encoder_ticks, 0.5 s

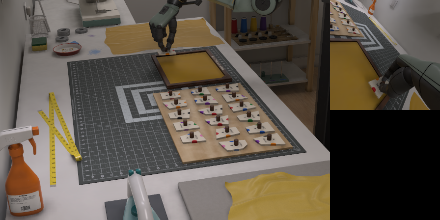R joints 71 29 74 34 -87 -62, 391 -533 69, 0 0 -100, 100 -10 0, 0, tips 19 42 148, 22 69 150, 8 54 76, -14 51 67. Torso joints 779. Base. Camera 1790 1010 795, -60 -67 -44, -73 68 -5
2856,2379,2891,2430,1063,1337,0,19,42,148,22,69,150,8,54,76,-14,51,67,779,0,0,2048

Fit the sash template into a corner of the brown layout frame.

2874,2397,2823,2431,1099,1294,0,21,50,146,23,61,147,8,54,76,-13,51,67,779,0,0,2048
